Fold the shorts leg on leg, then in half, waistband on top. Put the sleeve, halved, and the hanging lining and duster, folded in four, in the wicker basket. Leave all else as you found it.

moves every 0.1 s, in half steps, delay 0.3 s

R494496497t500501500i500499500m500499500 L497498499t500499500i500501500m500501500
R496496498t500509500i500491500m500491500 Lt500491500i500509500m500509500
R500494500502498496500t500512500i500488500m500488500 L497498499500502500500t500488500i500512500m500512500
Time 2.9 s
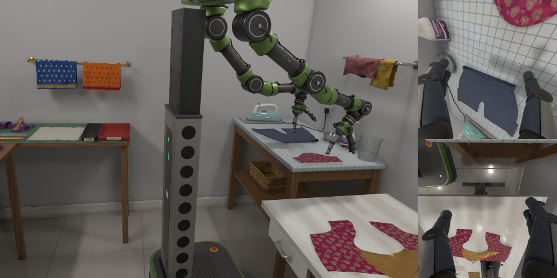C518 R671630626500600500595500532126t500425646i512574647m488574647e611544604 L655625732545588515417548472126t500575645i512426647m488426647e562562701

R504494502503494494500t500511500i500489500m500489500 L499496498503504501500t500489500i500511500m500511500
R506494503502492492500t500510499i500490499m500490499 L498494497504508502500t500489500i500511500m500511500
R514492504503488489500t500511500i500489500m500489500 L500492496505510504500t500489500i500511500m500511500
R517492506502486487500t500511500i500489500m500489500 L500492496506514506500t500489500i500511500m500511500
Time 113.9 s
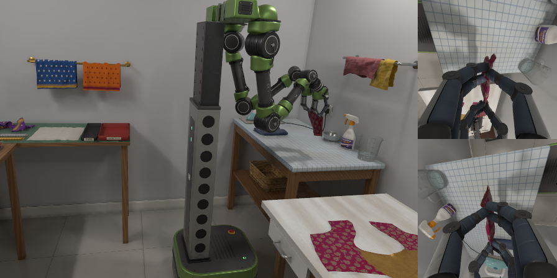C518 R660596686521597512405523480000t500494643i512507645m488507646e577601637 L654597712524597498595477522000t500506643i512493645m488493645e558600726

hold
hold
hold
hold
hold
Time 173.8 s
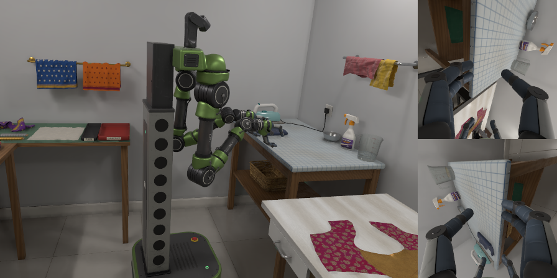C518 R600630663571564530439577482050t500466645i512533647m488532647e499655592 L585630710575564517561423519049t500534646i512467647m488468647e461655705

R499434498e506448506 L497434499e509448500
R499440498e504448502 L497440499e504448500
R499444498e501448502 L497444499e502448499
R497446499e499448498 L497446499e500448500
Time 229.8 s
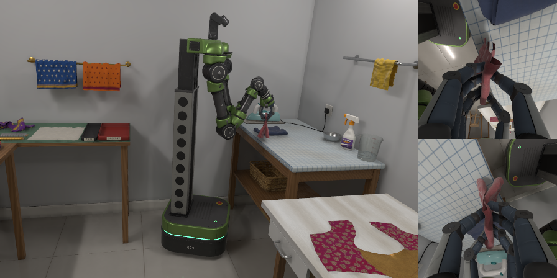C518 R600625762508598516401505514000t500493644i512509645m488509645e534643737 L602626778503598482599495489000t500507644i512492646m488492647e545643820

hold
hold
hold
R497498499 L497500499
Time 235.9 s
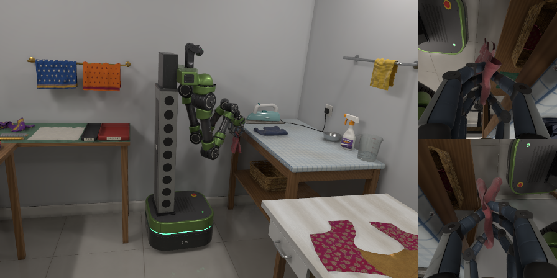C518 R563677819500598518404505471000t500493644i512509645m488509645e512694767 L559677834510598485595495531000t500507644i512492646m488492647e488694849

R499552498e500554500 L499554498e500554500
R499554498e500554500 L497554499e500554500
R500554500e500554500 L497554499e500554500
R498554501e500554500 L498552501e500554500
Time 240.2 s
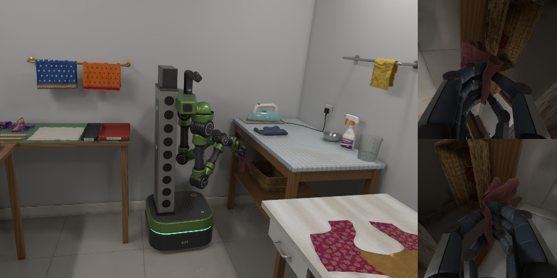C518 R579716826556576534426564478000t500493644i512507645m488508646e495738747 L575716841565576501573437525000t500507644i512492646m488492646e460738857

R539504512510500465500i500494497 L539504512510500465500
R541504511509500467500 L540504514509500467500
R544504512508500470500 L542504513509500472500
R544504512507498475500 L545504514507500475500
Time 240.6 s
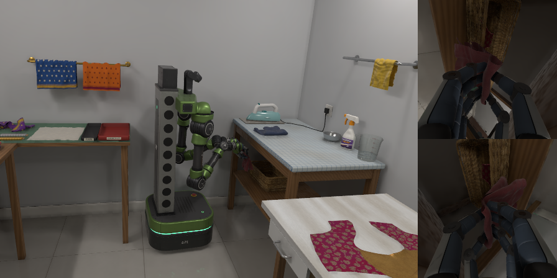C518 R586716828570561539441579483000t500493644i512507646m488509646e491737743 L582716843580560506558421521000t500507644i512492646m488492646e454737859

R545502514505500481500i500494498 L546502513505500481500
R549500513504500484500 L547500514504500484500
R552498514505500488500t500507497i500495498m500494498 L550498515504500486500t500495498i500504499m500505498
R555496515503500489500t500504499i500498499m500497499 L554496518503500489500t500497499i500502499m500503498
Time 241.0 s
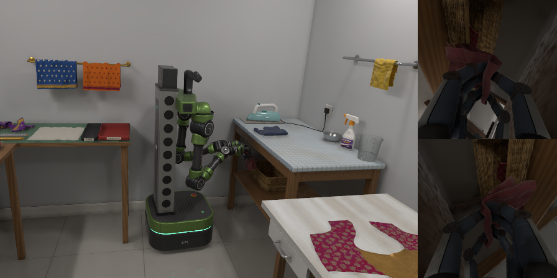C518 R594717830578547541455588486000t500493644i512507645m488508646e491737743 L589717846588547508545412517000t500507644i512492646m488492646e455737858

R556496517504500491500t500503499 L557496518502500492500m500503499
R557496516502500492500m500498499 L557494518502500492500
R558496517502500492500 L557496518502500492500
R557494516 L557496518
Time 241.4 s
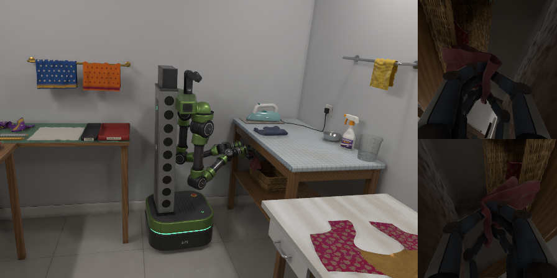C518 R601717833581541542461591488000t500493644i512507646m488508646e494738747 L597717848591541509539409515000t500507644i512492646m488492646e459738857

R556494517501500495500 L557496518501500495500
R555496515i500498500 L556496517
R553500516 L553498516
R553502516499500503500i500498499m500497499 L553502516499500503500
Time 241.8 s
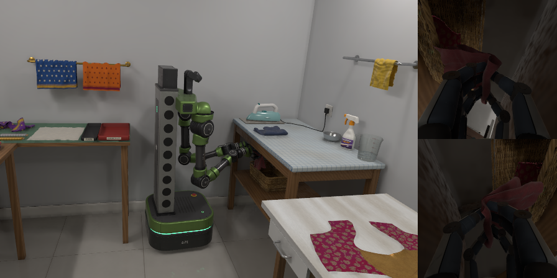C518 R611716836583536543465593489000t500493644i512507646m488509646e500738753 L607716851593537509535407514000t500507644i512492646m488492647e467738855

R552508514499500505500i500498499 L551506517499500505500
R550512515498500508500 L551512517498500508500
R550516515498500508500 L550516515498500508500
R549520513497500511500 L547520514497500511500i500503499
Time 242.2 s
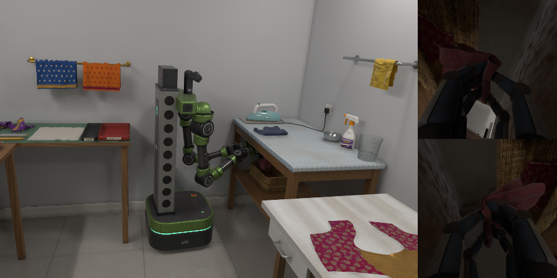C518 R622716839583536543465593489000t500493644i512507646m488509646e508736760 L617716855593536509535407514000t500507644i512492646m488492647e478737854

R549524513496500514500 L547524514496498514500
R546524513496500514500 L545526514496498514500
R545526514496500514500t500504498i500497499m500496499 L545526514496500514500
R541526511496500514500t500505498i500496499 L542526513496500514500
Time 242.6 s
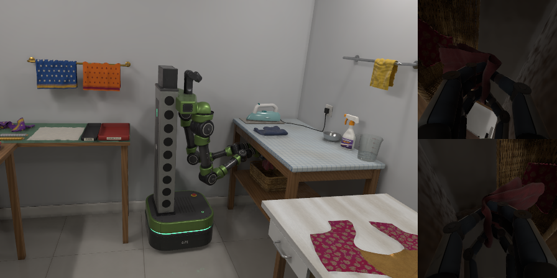C518 R630719842581541542460591488000t500493644i512507646m488509646e514735764 L626719857591541509540409515000t500507644i512492646m488492647e486735854

R539526512495500515500t500506497i500495498m500495498 L539526512495500515500t500496498m500504498
R536526511496500516500t500505498i500496498 L536526511496500516500t500497499
R535528510496500516500t500504499i500497499m500496499 L536528511496500516500
R535530510496500516500t500505498 L534530511497500518500t500496498i500504498
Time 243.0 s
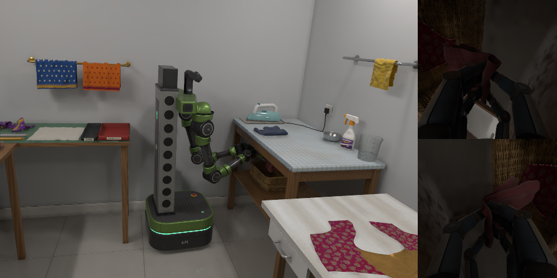C518 R638724844577549541453587486000t500493644i512507646m488509646e521733768 L633724860587549508547413518000t500507644i512492646m488492647e494733855

R534532508495500519500t500504498 L534530511495500519500t500497499i500503499
R533534509493500520500t500505497i500496498m500495498 L531534510495500519500m500503499
R530534508493500520500t500506497i500495498m500494498 L531534510495500519500t500496499m500504499
R527534507495500519500t500508497i500494498 L528534509495500519500t500495498i500504498m500505498
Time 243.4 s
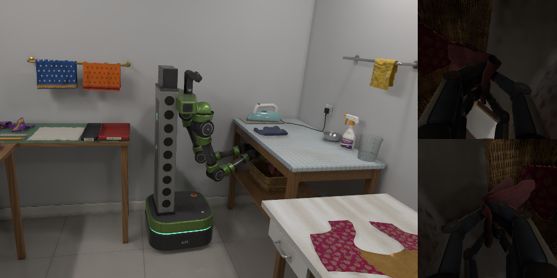C518 R644730846572557540445582483000t500493645i512507646m488509646e526730772 L639730862582557507555419520000t500507644i512492646m488492646e501731855

R525532507495500519500i500494497m500493497 L523532508495500519500t500494497i500505498m500506497
R519528505496500516500t500509496i500493497 L519528505494500517500t500493497i500506498m500507497
R516524504496500514500m500492497 L516524504495500515500t500492496i500507497m500508496
R511520503497500511500 L512520505495500512500i500508497m500508497
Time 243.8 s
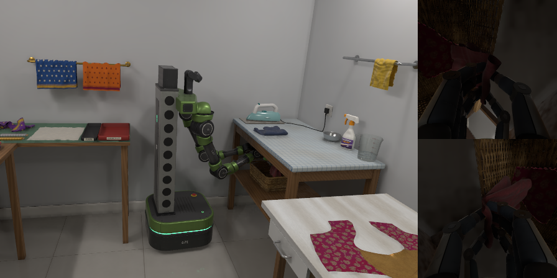C518 R648735848566565538437575481000t500493644i512507646m488508646e531728774 L644735863576565505563425522000t500507645i512492646m488491647e506728856

R508516502497500511500t500507497i500495498m500494498 L509516504499500510500t500493497i500506498m500507497
R505510501t500504498i500497499m500496498 L506510503500500507500t500492496i500507497m500508497
R504506500499500505500t500503499i500498499m500497499 Lt500495498i500505498m500505498
L501502502499500503500t500497499i500503499m500504499
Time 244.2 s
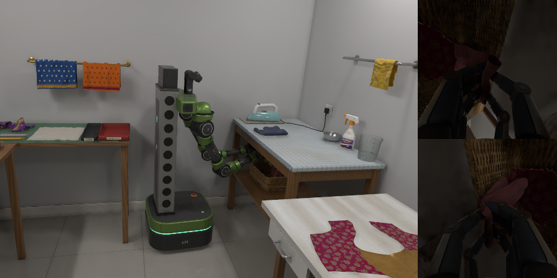C518 R651740849560572536430569479000t500493644i512507646m488508646e535725776 L647740864570572502569432524000t500506644i512492646m488492646e511726856

hold
Lt500497499
hold
Rt500505498i500497499m500496498 Lt500496498i500504498m500505498
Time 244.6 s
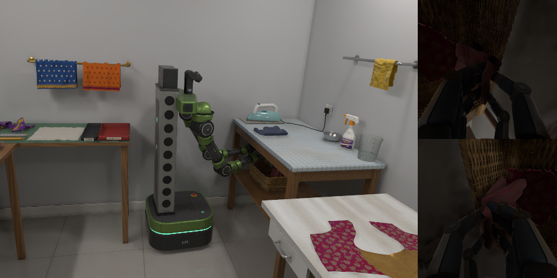C518 R652742849557574535428566478000t500493645i512507646m488509646e537724777 L648742864567574502572435525000t500507645i512492646m488491647e512725857

Ri500496499m500495498 Lt500494497i500505498
Rt500507497i500495498m500494497 Li500506498m500506497
Ri500494497m500493497 Lt500493497m500507497
Rt500509496i500493497 Lt500492496i500507497m500508496
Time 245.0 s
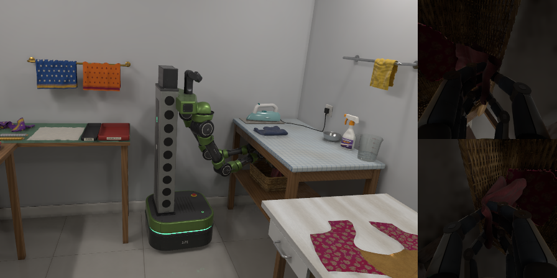C518 R652742849557574535428566478000t500493645i512507646m488509646e537724777 L648742864567574502572435525000t500507645i512492646m488492647e512725857

Rm500492497 Lt500491496
hold
Li500507497
hold
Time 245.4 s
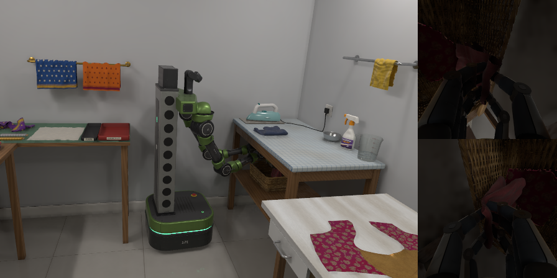C518 R652742849557574535428566478000t500493645i512507646m488509646e537724777 L648742864567574502572435525000t500506644i512492646m488492646e512725857

R503498501 L503498501
R508498502 L508498502
R518498503 L517498506
R527498507t500507497i500494498m500493498 L526498508t500494498i500505498m500506498
R535498510t500504498i500497499m500496498 L535498512t500497499i500503499m500504499
R541500511t500505498i500496499m500495498 L540498514t500496499
R538498510m500496498 L539498512t500497499
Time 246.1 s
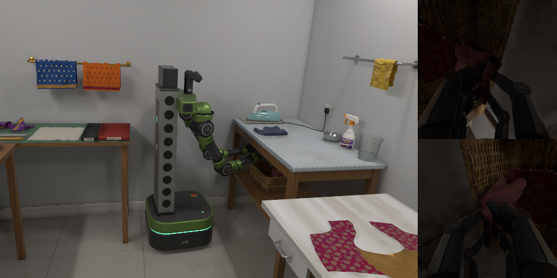C518 R654742850557574535428566478000t500493645i512507646m488508646e539722778 L650742865567574502572435525000t500506644i512492646m488492646e515723857

R533500509t500506498m500495498 L533498509t500496498
R522500506t500507497i500495498m500494498 L522500506t500495498i500505498m500506498
R513502502t500508496i500494497m500493497 L511502503t500496498i500504498m500505498
R502508499499500503500t500505498i500496498m500495498 L500510500498500504500i500503499
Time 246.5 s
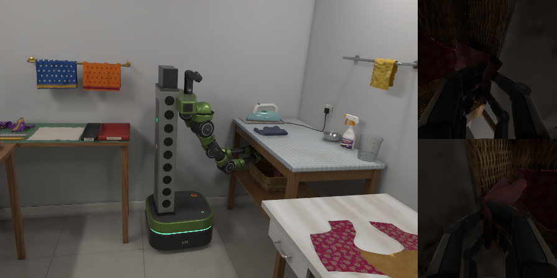C518 R661742852557574535428566478000t500493645i512507646m488508646e545718781 L656742867567575502572435525000t500507645i512492646m488491647e521719858

R494514497498500508500t500504499i500497499m500496499 L492514498497500506500
R486520496497500511500 L486520496497500511500m500504498
R484520496496500514500 L484522496498500513500
R480520493496500514500 L481520495498500513500
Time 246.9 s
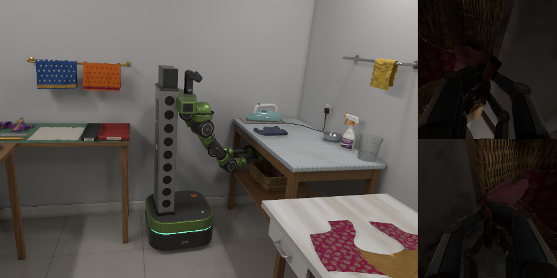C518 R663743852556575535427565478000t500493645i512507646m488508647e546717782 L658743868566575502572436525000t500507645i512492646m488492647e522718858

R477518492495500512500 L478518494496500514500
R474518492495500512500 L475516493495500512500
R474516492496500514500 L474516492495500512500i500504498
R474518492496500514500 L473518493496500514500
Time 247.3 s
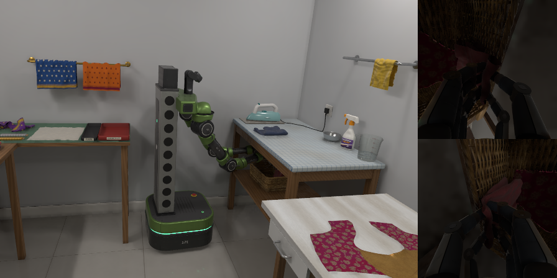C518 R660747852550580533423559477000t500493645i512507647m488509647e546717782 L656747867561579500577441526000t500507645i512492646m488492647e522718858

R474520492496500514500 L473518493496500514500i500503499
R474520492496500514500 L475520493496500514500
R474520492496500514500 L475520493496500514500
R477520492496500514500 L475522493497500515500
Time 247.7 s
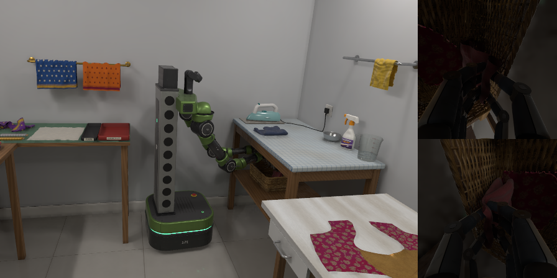C518 R656750850544584531418552475000t500493645i512507647m488509647e544718781 L652750866555584498581448528000t500507645i512492646m488491647e520720858

R477522492496500514500 L477522492497500515500
R477522492496500516500t500505498i500496498m500495498 L478522494496500516500i500504498
R477522492496500516500 L478522494495500515500i500504499
R477522492496500516500 L478522494495500515500
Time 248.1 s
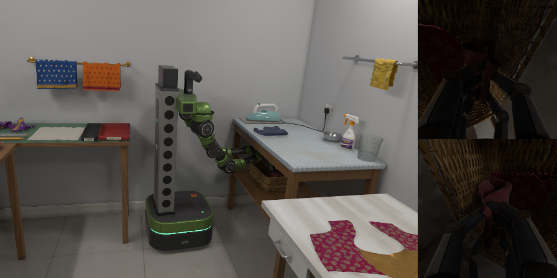C518 R652754849538588529415545474000t500493645i512507647m488509647e543719781 L647754864548588496585455529000t500507645i512492646m488492647e520720858

R477522492495500515500 L475522493496500516500
R477522492496500516500 L475522493496500516500
R477524492496500516500i500496499 L478522494496500516500
R480522493496500516500 L478522494496500516500
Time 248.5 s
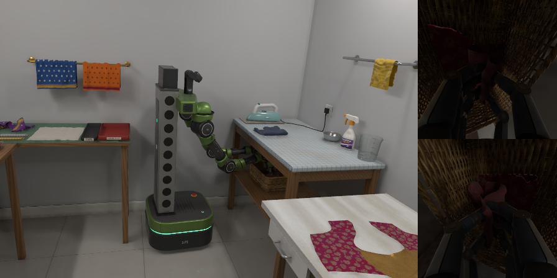C518 R648758848530592527411537473000t500493645i512507646m488509647e543719781 L644759863540592494588464530000t500507645i512492647m488492647e520720858

R479522491496500516500 L478522494496500516500
R477522492496500516500 L478522494496500516500
R477522492496500516500 L478522494496500516500
R477522492496500516500 L478522494496500516500t500495498i500504498m500505498
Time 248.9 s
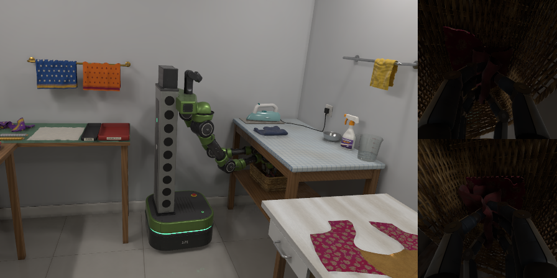C518 R644763846521595524408527472000t500493645i512507647m488509647e544718781 L640763862531595491591473531000t500507645i512492647m488492647e520720858

R480520493496500516500 L476520495496500516500t500494498i500505498m500506498
R478520494495500515500 L476520495496500516500t500493497i500506497m500507497
R477520492495500515500 L478520494497500515500t500492497m500508497
R477520492495500515500t500506498i500495498m500494498 L478520494496500514500t500491496i500507497
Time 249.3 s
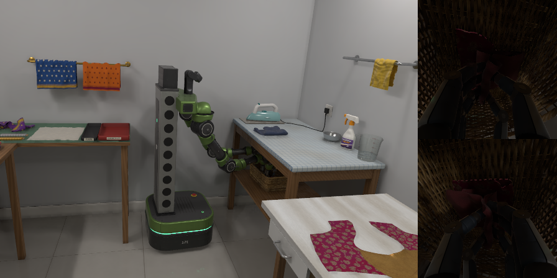C518 R641766845513597522406519472000t500493645i512507647m488509647e544718781 L637766861523597489593482531000t500507645i512492647m488492647e521719858

R479520491496500514500t500507497i500494497 L478518494496500514500m500509497
R482518492498500513500t500508496i500493497m500493497 L481516495495500512500i500508497
R483514494497500511500t500509496i500492497m500491497 L484514496497500511500m500509496
R488508495t500510496m500491496 L487510498
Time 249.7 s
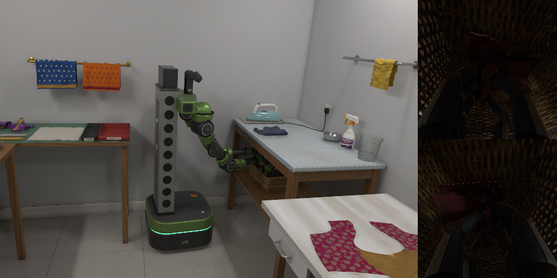C518 R637770844503598519405509471000t500493645i512507647m488509647e545717781 L632770859513598486594492532000t500506645i512492646m488491647e522718858

R492504498499500505500t500510495i500491496m500490496 L492506498499500505500t500491496
hold
hold
R499500498 L498498501
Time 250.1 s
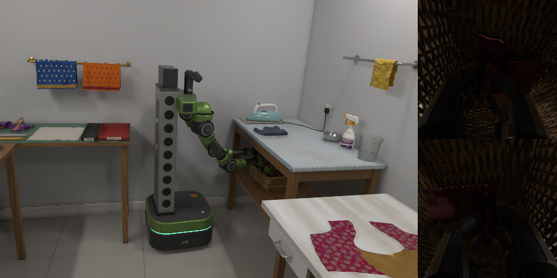C518 R634773843498598517404503471000t500494645i512507647m488509647e546717782 L630773859508598484595498532000t500506645i512492646m488492647e522718858

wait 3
Rt500509496i500492497m500491496 Lt500492496i500507497m500508497
Rt500503498i500498498m500497498 Lt500498498i500502498m500503498
Rt500495500i500504500m500503499 Lt500506500i500496499m500497499
Rt500492501i500507500m500506500 Lt500508501i500494500m500494500
Rt500491501i500507500m500506500 Lt500509501i500493501m500494500
Ri500504500 Lt500505501i500496501
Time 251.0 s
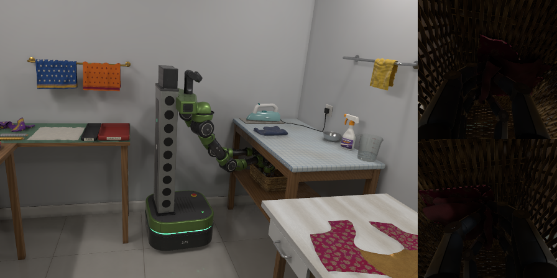C518 R634773843497598517404502471000t500493645i512508646m488508647e546717782 L630773859507598484595499532000t500507644i512492646m488492647e523718858

Rt500498500m500501500
hold
Rt500498500i500503500m500503500 Lt500503500i500497500m500497500
hold
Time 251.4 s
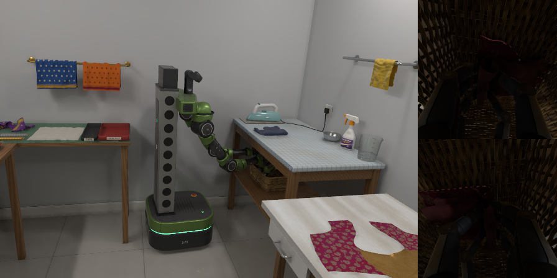C518 R634773843497598517404502471012t500485646i512514646m488514647e546717782 L629773859507598484595499532012t500515645i512486646m488486646e523718858

R498496501 Lt500502500
hold
Rt500496500i500504500m500503500 Lt500503500i500496500m500497500
Rm500503500
L499496498
